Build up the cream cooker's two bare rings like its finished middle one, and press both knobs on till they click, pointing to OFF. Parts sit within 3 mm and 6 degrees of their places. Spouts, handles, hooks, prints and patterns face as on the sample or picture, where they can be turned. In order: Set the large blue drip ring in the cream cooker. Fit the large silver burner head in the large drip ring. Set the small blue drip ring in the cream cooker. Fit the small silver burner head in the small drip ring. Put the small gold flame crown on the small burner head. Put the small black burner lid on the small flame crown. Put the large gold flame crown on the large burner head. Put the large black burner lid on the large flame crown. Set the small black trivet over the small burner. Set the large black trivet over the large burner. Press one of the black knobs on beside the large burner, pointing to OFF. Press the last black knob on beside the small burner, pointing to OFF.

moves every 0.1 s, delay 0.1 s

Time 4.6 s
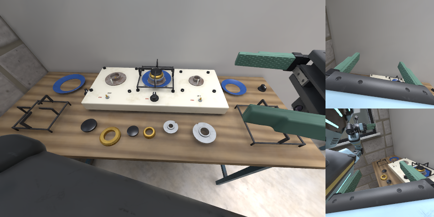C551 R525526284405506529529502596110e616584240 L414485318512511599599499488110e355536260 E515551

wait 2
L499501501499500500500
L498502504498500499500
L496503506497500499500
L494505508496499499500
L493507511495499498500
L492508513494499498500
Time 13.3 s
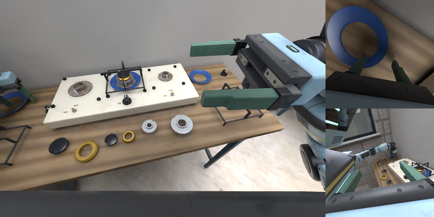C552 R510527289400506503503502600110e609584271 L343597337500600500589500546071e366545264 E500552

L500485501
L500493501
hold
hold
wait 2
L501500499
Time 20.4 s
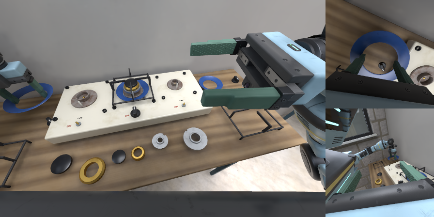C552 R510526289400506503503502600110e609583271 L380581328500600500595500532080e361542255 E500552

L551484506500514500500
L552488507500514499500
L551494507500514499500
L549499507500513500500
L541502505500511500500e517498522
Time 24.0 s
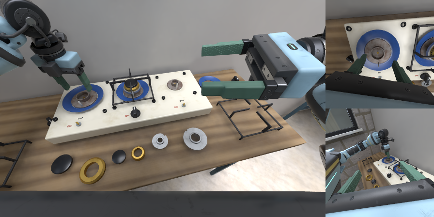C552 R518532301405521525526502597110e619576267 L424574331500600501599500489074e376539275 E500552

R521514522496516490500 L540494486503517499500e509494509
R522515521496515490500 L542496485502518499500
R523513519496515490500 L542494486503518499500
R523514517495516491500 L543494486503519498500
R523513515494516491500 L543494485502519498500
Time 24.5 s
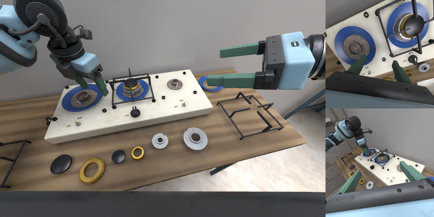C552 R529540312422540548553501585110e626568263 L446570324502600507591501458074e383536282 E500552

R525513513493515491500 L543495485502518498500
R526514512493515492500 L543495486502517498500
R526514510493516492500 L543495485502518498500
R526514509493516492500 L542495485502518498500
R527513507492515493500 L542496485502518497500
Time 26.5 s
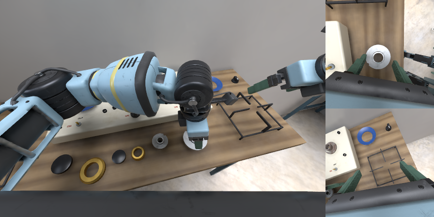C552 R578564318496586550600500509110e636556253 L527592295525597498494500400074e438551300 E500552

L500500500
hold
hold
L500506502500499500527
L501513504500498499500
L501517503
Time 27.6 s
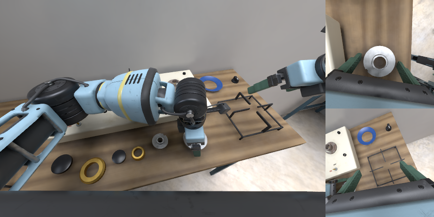C552 R578564318496586550600500509110e636556253 L528602296526597499496500400101e437556300 E500552

L500500500
hold
L500500500500500500469
hold
hold
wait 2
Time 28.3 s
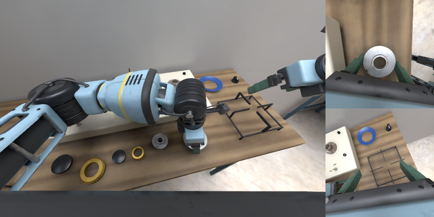C552 R578564318496586550600500509110e636556253 L528602296526597499496500400083e437556300 E500552

hold
L499490501
L496479502500497500500
L489469505500492500500
L481463508500486500500
L476466509500483500500
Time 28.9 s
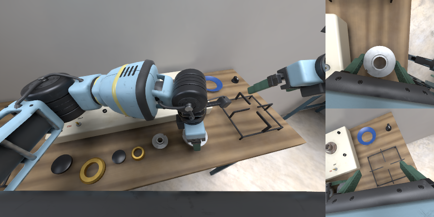C552 R578564318496586550600500509110e636556253 L524592297526596501504500400082e433550301 E500552

L474474510500482501500
L474482511500482501500
L474487510500482500500e477489498
L473489510500481500500
L473490510500481500500
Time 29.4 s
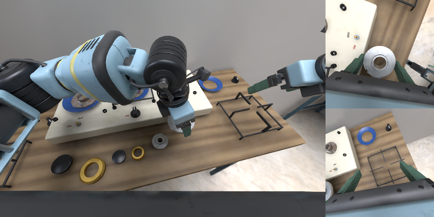C552 R578564318496586550600500509110e636556253 L512581302524597509534500406082e424544300 E500552

L474489511500482500500
L474489510500482500500
L474489510500481500500
L473490510500482501500
L473490510500482501500
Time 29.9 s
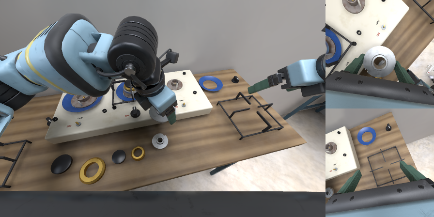C552 R578564318496586550600500509110e636555253 L497575307520596517565500424082e412541298 E500552

L473489510500481500500
L474489510500481500500
L473489510500482500500
L473490510500482500500
L473490510500482500500
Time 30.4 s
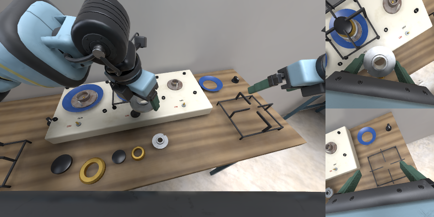C552 R578564318496586550600500509110e636555253 L483570313513597522587500451082e402537294 E500552

L473493510501481500500e484492491
L473496509500481501500
L473499509500482501500
L474500509500482500500
L473501509500481500500
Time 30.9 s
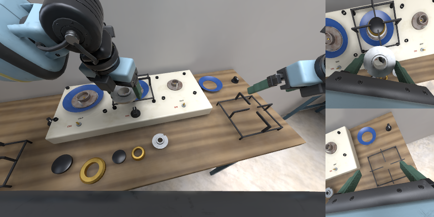C552 R578564318496586550600500509110e636556253 L466567319503597526599500487082e392535288 E500552

L473501509500482500500e486494490
L473502509500482501500e485489489
L473502509501482500500e486493489
L473502509501482500500e487499490
L473501509500481500500e490500492
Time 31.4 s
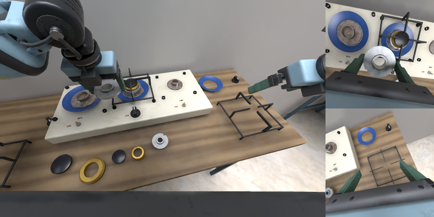C552 R578564318496586550600500509110e636555254 L453568323495597526598500519082e385532284 E500552

L473503509500481500500e490501492
L473503508500482500500e491500492
L473502508500482501500
L473503508500482501500
L474506509500482500500
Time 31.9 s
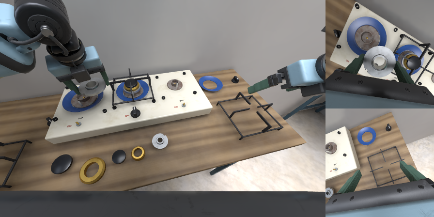C552 R578564318496586550600500509110e636556253 L437570328486597522584500554082e379533279 E500552

L474507509500481500500
L474507508500482500500
L475507507501483500500
L479509506501485500500
L484512505500489501500
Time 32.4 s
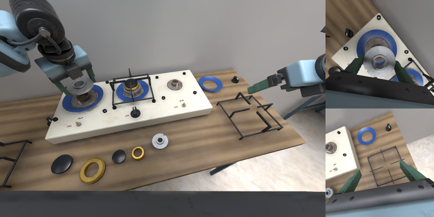C552 R578564318496586550600500509110e636556253 L423574332480597516561499579082e376536275 E500552

L491514503500493501500
L495514501
L498509500500499500500
hold
hold
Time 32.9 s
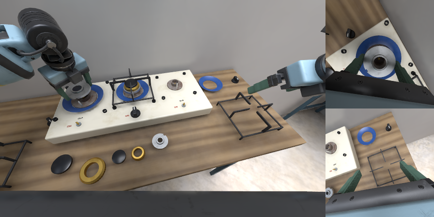C552 R578564318496586550600500509110e636556253 L419580333478596514554500584082e375538275 E500552

hold
hold
L501504500
L501509500500499500500
L501511500
L500509500
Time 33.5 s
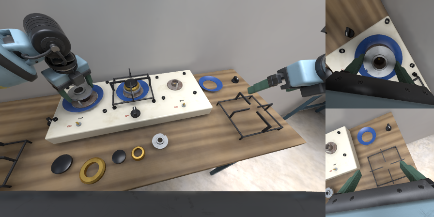C552 R578564318496586550600500509110e636556253 L419582334478596514553500585082e375539275 E500552

L500508500
L500508500500500499500
R500500500 L501505500
hold
hold
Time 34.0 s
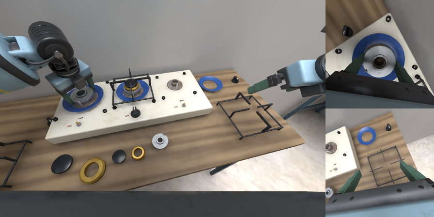C552 R578564318496586550600500509110e636556254 L419586334478597514553499585082e375541275 E500552

hold
L501501500500501500514
hold
L500501500499500500500
hold
hold
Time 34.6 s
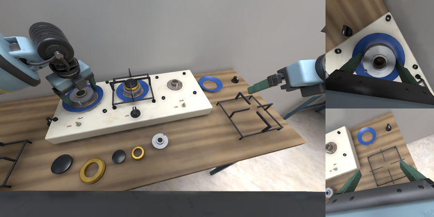C552 R578564318496586550600500509110e636556254 L419586334478597514553500585096e375541275 E500552

hold
R497505509497501500460e495500510 L500490500
R493510519494501500460e489500520 L500480500
R489516530491502500460e482499530 L500476500501503501500
R486521538489503499460e476499537 L499478498501506501500
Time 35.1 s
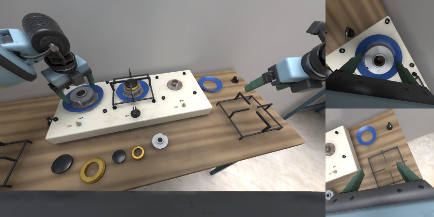C552 R576568326497590543600501507079e631556261 L419579334478596515554500584096e375538275 E500552

R484523543488503499463e473494539 L499484495501509502500
R483522544488503500500e469494538 L499489494502513503500
R483522544488503500500e466491537 L499492493502516503500
R483523544487503500500e462492536 L499494492502517503500
R484522542488503500500 L499495492503517502500
